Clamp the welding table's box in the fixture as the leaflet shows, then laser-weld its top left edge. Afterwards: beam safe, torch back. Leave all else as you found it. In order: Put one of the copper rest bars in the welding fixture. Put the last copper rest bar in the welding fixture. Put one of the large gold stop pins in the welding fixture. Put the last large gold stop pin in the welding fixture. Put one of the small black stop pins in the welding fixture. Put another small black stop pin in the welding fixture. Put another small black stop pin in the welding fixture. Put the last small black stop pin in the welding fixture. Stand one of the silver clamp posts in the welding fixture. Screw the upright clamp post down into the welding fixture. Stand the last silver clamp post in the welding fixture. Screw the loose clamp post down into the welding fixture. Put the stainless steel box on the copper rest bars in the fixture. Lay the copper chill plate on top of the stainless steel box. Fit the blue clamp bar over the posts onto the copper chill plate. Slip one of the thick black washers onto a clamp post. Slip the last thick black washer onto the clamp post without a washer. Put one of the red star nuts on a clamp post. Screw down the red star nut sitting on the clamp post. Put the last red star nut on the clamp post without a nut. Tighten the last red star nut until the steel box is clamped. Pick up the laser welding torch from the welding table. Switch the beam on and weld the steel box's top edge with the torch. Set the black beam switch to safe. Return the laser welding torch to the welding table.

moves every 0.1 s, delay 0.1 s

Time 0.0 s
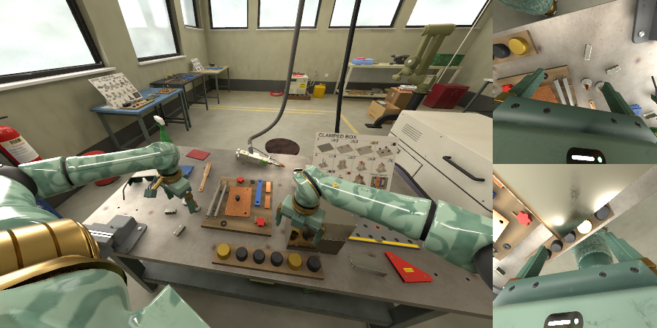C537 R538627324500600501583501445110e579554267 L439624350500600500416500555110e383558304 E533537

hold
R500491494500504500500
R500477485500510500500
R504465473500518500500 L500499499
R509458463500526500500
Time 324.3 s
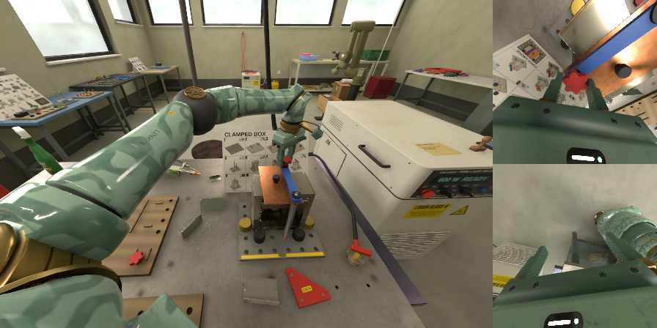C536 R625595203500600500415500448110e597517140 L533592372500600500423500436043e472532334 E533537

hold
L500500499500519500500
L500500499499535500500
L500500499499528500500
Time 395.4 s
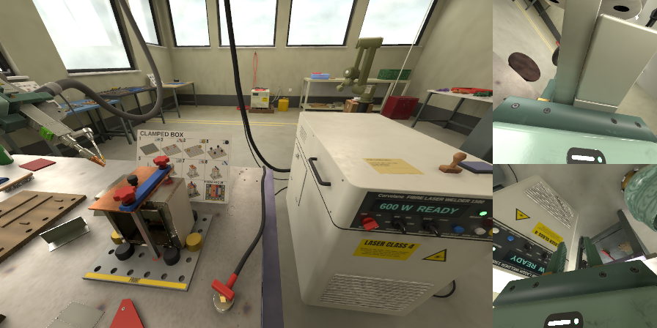C531 R626577264487589544432524430034e614513171 L356527375511501599570429493048e362545251 E509531

R495457534526506527500 L510503502
R491461531521505532500 L510502502
R489466529516504535500 L509502502500501501500
R489472528511503536500 L506499500
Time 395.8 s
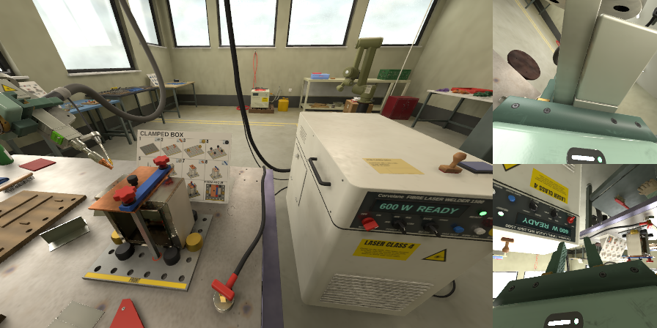C531 R623559278462558572418515444034e620528171 L359531377511502599570429493048e362545252 E509531

R491476527508503538500 L503496498
R495482525504503538500
R498487525501503539500
R501493525499504539500
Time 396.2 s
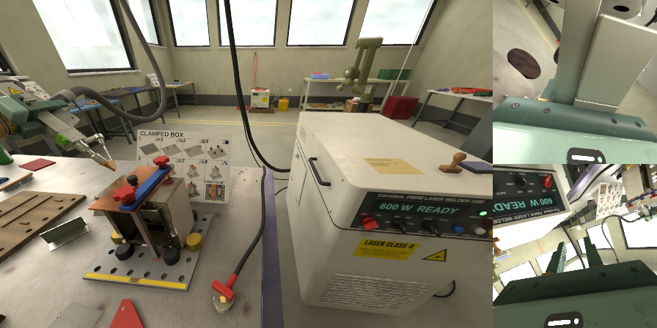C531 R620549290442525578419474448034e628537180 L360532378512502599570429493048e362545252 E509531

R504497524497504538500
R508503523495505537500
R512508523494505537500
R515516524492506538500
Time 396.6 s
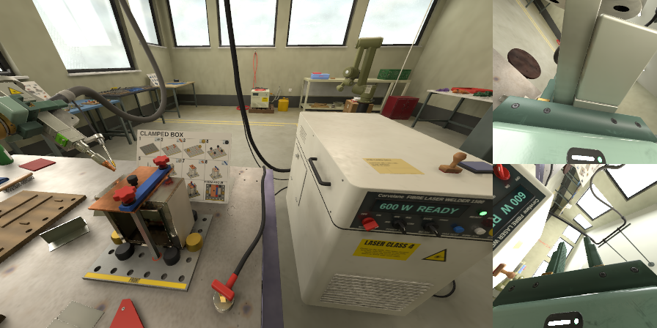C531 R622549301441496581443432455034e632542189 L360532377512502599570429493048e362545252 E509531

R518523525491507537500
R519528522490508535500
R520531518490508534500
R521538516489509532500
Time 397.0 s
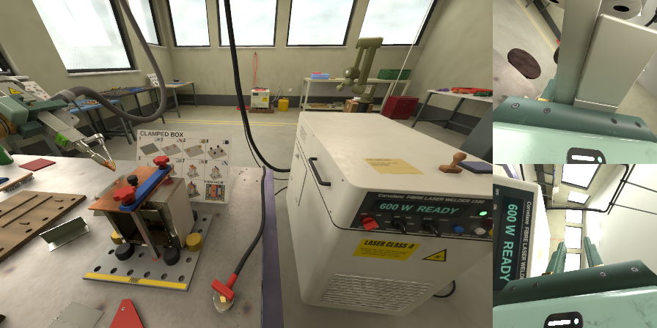C531 R629559312456479587483406469034e634546199 L360532377512503599570429493048e362545252 E509531

R521544515489509531500
R519545510489510530500
R518545506488511531500
R517549503487512530500
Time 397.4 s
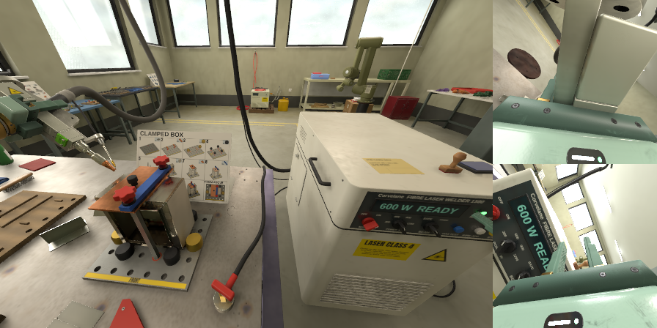C531 R637577318478479595524404484034e635550206 L360532377512503599571429493048e362545252 E509531

R517557501487513528500
R517562498488512525500
R516562495489511522500
R513555494491509518500
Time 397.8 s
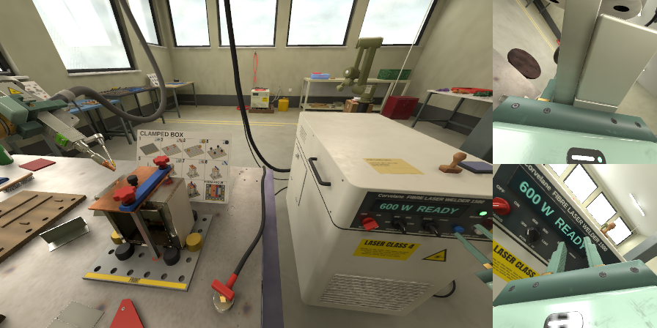C531 R643601320500491600558419493034e635556213 L360532377512503599570429493048e362545252 E509531

R509543495494507514500e498512517
R505526496496504508500
R503509498
hold
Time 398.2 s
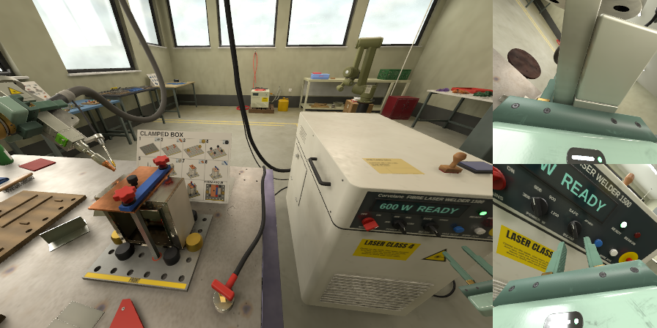C531 R646616319509500600570429494034e635560218 L360532377512502599571429493048e362545252 E509531

R501500498500501500500
hold
hold
R501499498
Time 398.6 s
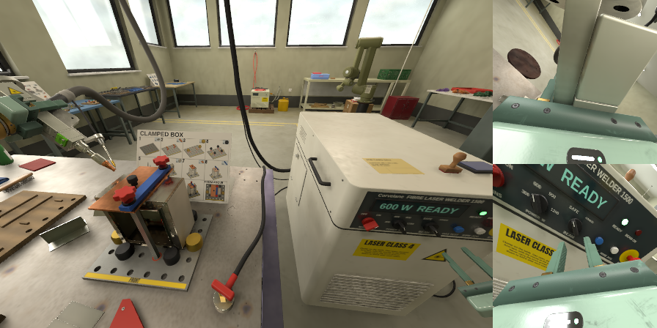C531 R647616319510500600570429493034e635560218 L360532377512502599570429493048e362545252 E509531

hold
L503492497
R502499497 L504491496
R502498496 L504490495
hold
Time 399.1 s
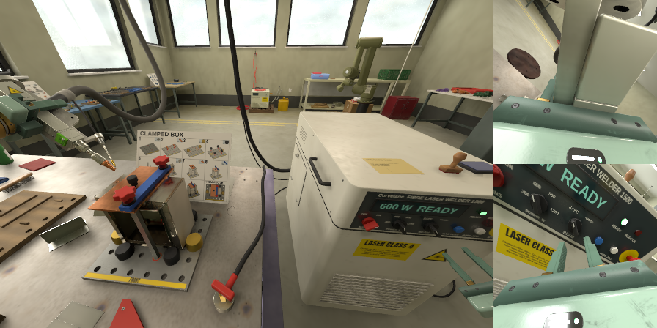C531 R647616318510500600570429493034e635560217 L360531377512503599571429493048e362545252 E509531

hold
hold
R500497512 L505497497
R499495525 L508500496502500500500
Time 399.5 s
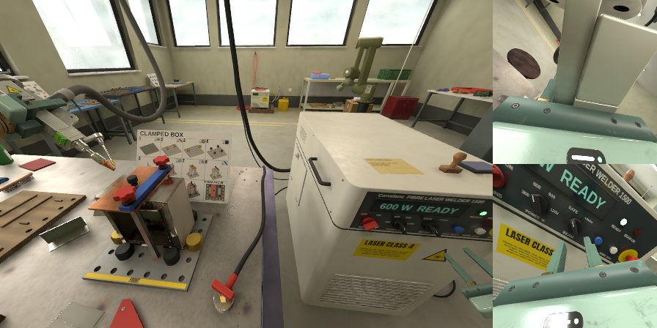C531 R647616320510500600570429493034e635560218 L361531377512502599571429493048e362545252 E509531

R499496529501499501500 L509503497
R501497525 L509501497
R503498522 L507497497
R503499519 L505495496
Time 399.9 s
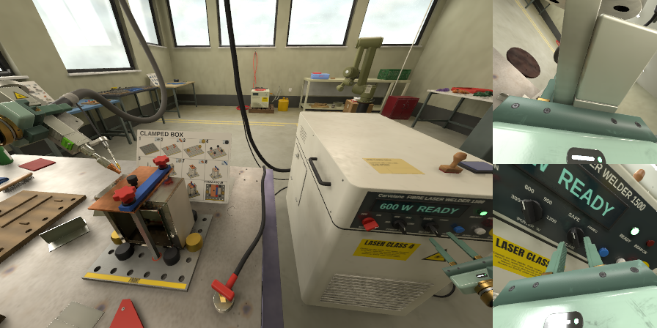C531 R647614332509500600571430494034e633563226 L363534377511501599570429493048e362545250 E509531

R502499511
R501499503
hold
hold
L503493498
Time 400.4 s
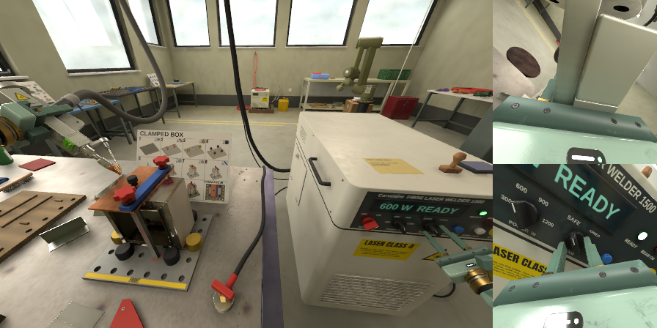C531 R647614335509500600571430494034e632564229 L363535376511501599570429493048e362545250 E509531

hold
L504493498
hold
L504494497501500500500
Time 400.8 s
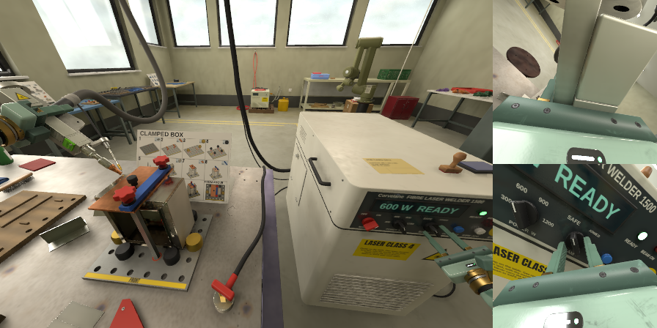C531 R647614335509500600571430494034e633564228 L364535377511501599570429493048e362545250 E509531

hold
hold
hold
R501499498500500500500
L503494498
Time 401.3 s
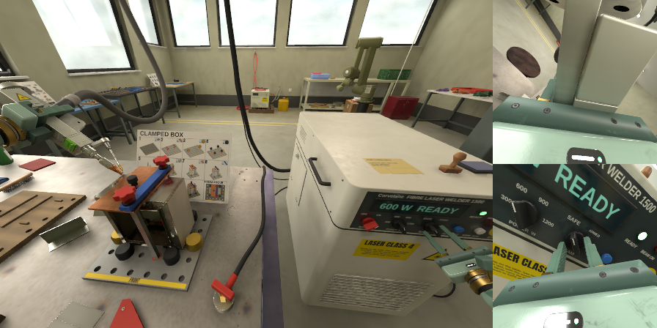C531 R647614335509500600571430494034e633564228 L364535377511501599570429493048e362545250 E509531

hold
hold
hold
L500491496
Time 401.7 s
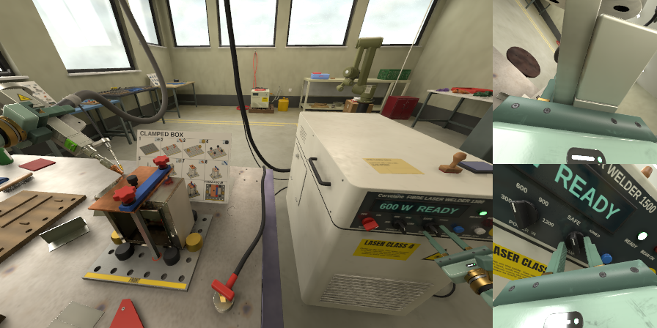C531 R647614335509500600571430494034e633564228 L364535377511501599570429493048e362545250 E509531

L498489496
hold
hold
hold
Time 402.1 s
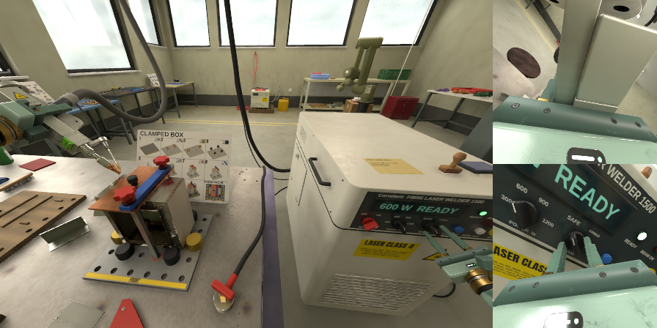C531 R647614335509500600571430494034e633564228 L363534377511501599570429493048e362545250 E509531

hold
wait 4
L503494496
L504494496
L504494497
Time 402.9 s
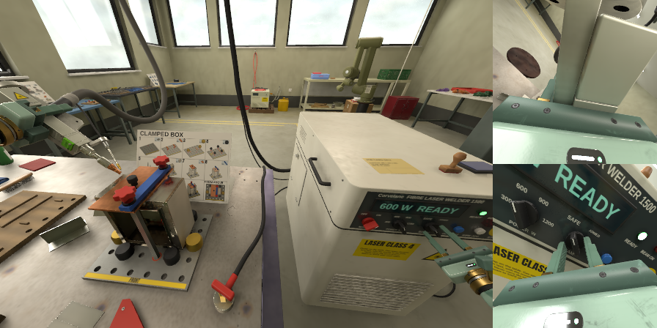C531 R647614335509500600571430494034e633564228 L363535376511501599570429493048e362545250 E509531

L504494498
L504495497
L503494497
hold
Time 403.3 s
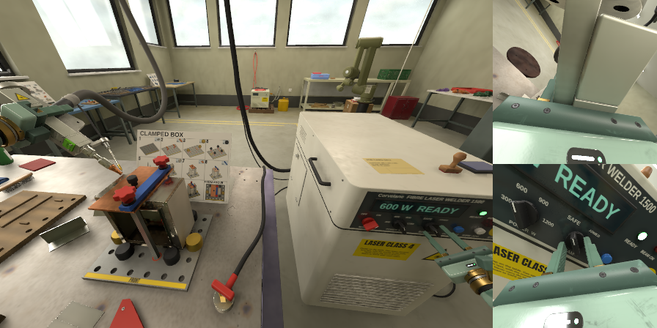C531 R647614335509500600571430494034e633564228 L364535376511501599570429493048e362545250 E509531

L503492497
hold
L503494497
hold
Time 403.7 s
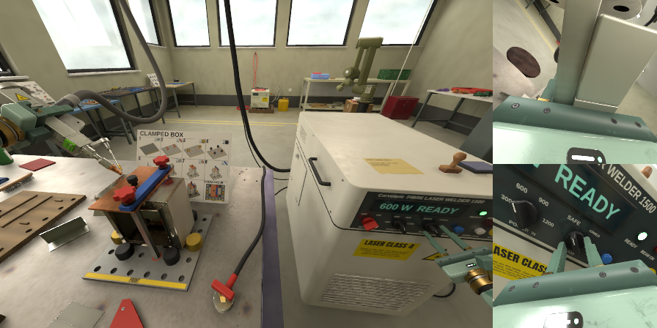C531 R647614335509500600571430494034e633564228 L364535376511501599570429493048e362545250 E509531

hold
hold
L501490498
L499488498
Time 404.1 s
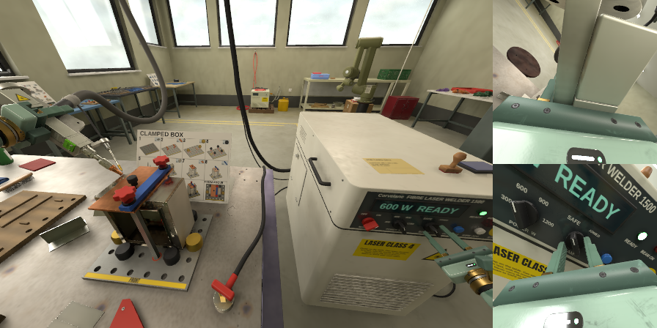C531 R647614335509500600571430494034e633564228 L363535376511502599570429493048e362545250 E509531

hold
hold
hold
hold
L503494498
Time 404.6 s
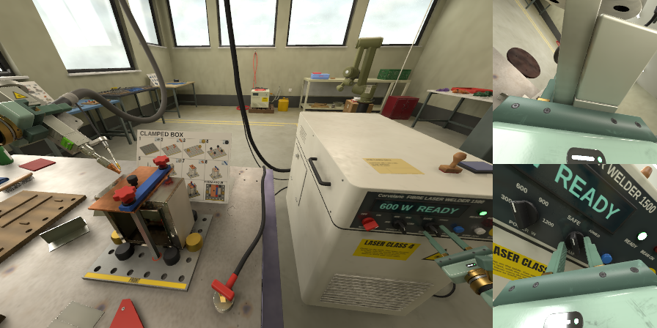C531 R647614335509500600571430494034e633564228 L363534376511501599570429493048e362545250 E509531

hold
L503495498
L504495498
L505495497
hold
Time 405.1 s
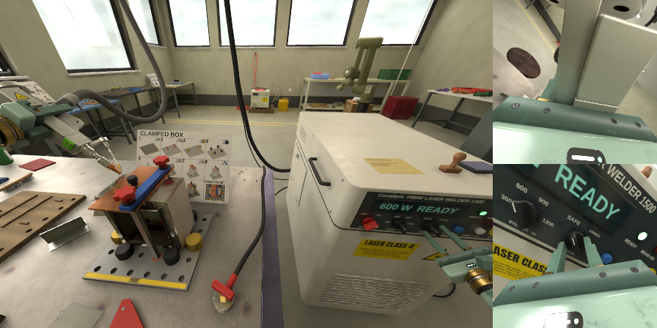C531 R647614335509500600571430494034e633564228 L363535377511501599570429493048e362545250 E509531

hold
hold
L502494497
L503494497
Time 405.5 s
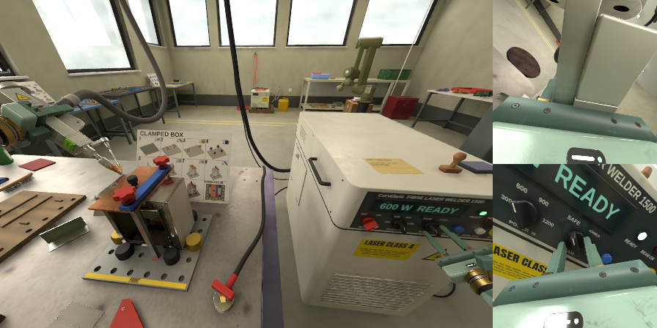C531 R647614335509500600571430494034e633564228 L363535377511501599570429493048e362545250 E509531

hold
hold
hold
L501491498
L499489497
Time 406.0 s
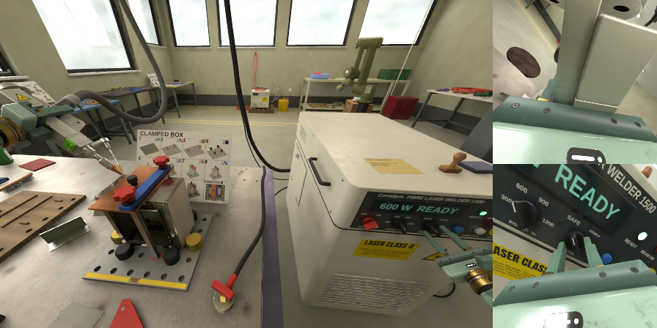C531 R647614335509500600571430494034e633564228 L363535377511501599570429493048e362545250 E509531

L500489497
hold
hold
hold
hold
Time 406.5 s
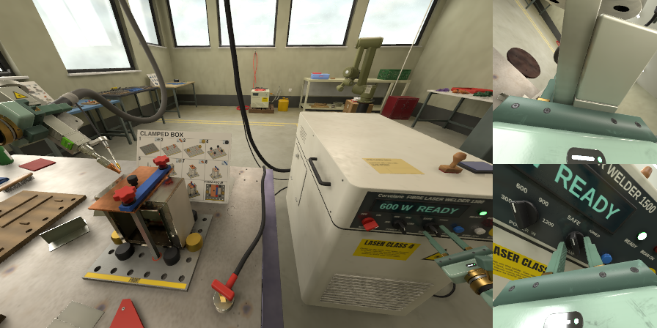C531 R647614335509500600571430494034e633564228 L363534377511501599570429493048e362545250 E509531

L503494497
L504496497
L504496497
L505496497
hold
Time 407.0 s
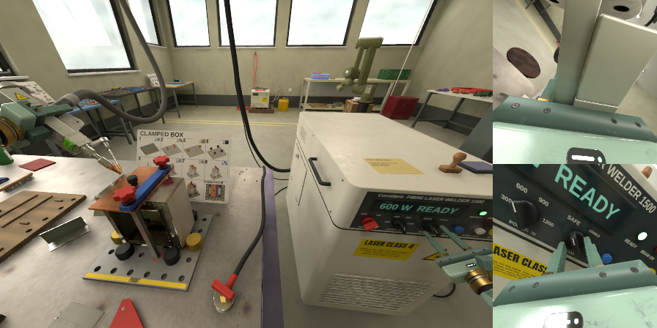C531 R647614335509500600571430494034e633564228 L363535377511501599570429493048e362545250 E509531

L504495497
hold
L504494497
L504494497
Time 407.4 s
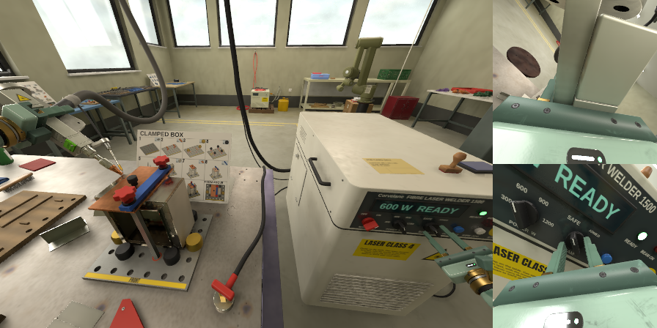C531 R647614335509500600571430494034e633564228 L364535377511501599570429493048e362545250 E509531

L504494497
hold
L504494497
L504494497
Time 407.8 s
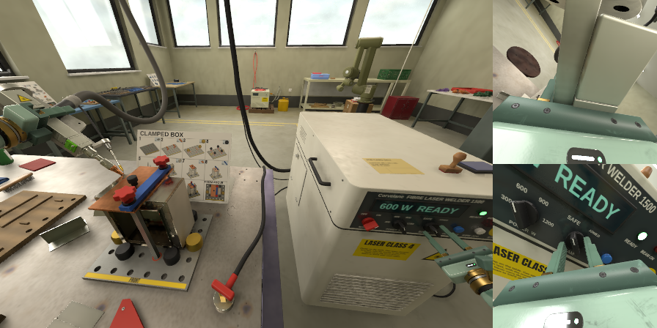C531 R647614335509500600571430494034e633564228 L364536376511501599570429493048e362545250 E509531

L504494497
L504494497
L504495497
hold
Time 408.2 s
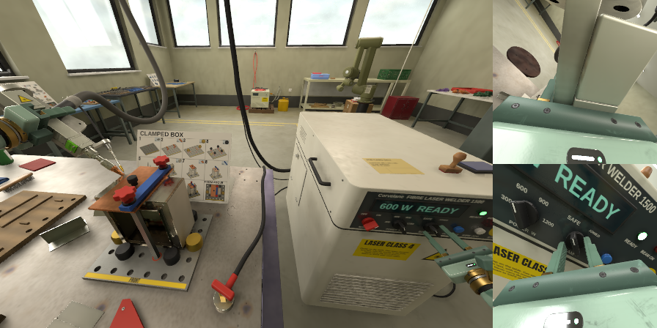C531 R647614335509500600571430494034e633564228 L364536376511501599570429493048e362545250 E509531

hold
hold
L503492498
L502490498
hold
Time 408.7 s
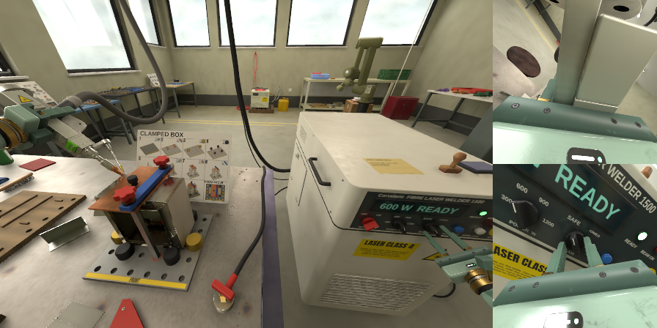C531 R647614335509500600571430494034e633564228 L364536376511502599570429493048e362545250 E509531

hold
hold
hold
R502500499500500503481 L501494497
R502500498501500509500 L501494497
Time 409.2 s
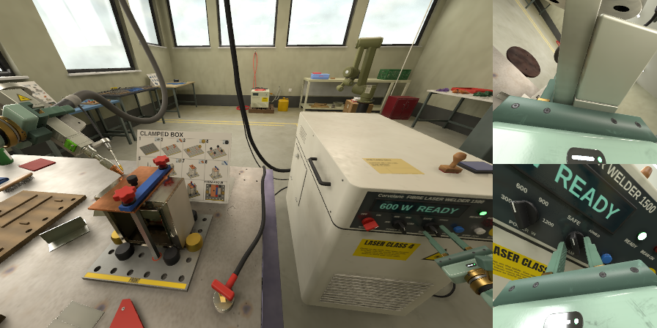C531 R647614335509500600571430494034e633564228 L364535376511501599570429493048e362545250 E509531

R501499498503500527500
R501499498505501545500e500498503
R501499498505501555500
R501500499505500557500
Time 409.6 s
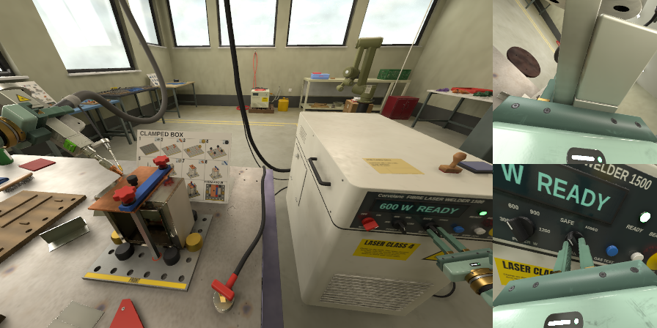C531 R647614335510500600595469491015e633563229 L364536376511501599570429493048e362545250 E509531

R501500499506500558500
R501499498506500557500
R502499498505500557500e500497502
R502499498505500553500
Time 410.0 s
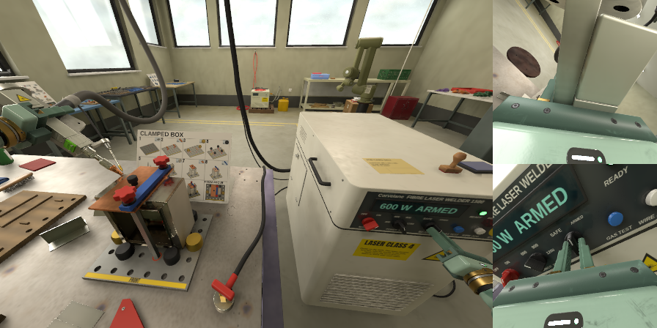C531 R647614335509500600586551492015e633563229 L364536376511501599570429493048e362545250 E509531

R502499498503500534500
R502500498502500513500
hold
hold
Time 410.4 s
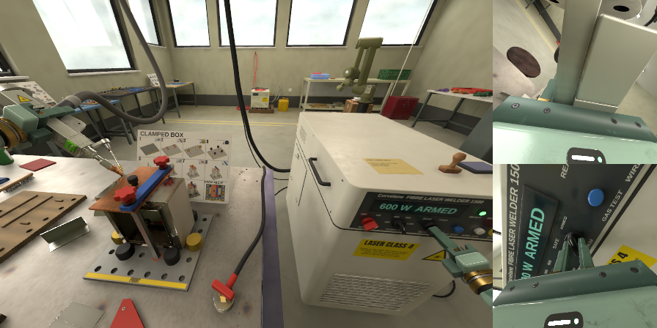C531 R647615335509500600559581495015e632563230 L364536377511501599570429493048e362545250 E509531

L502494497
L504495497
L505496497
L505495496
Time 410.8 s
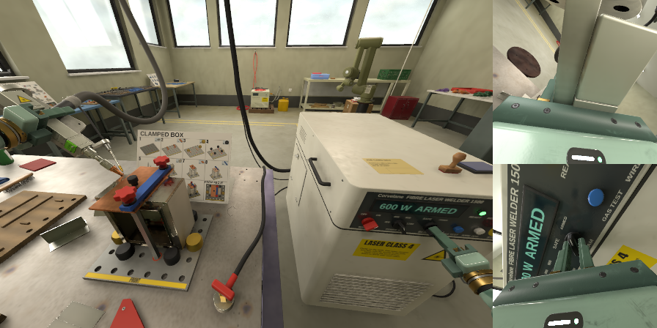C531 R647615335509500600559580495015e633563230 L364537377511501599570429493048e362545250 E509531

L504493495
L505494494
L505494493
L505495493
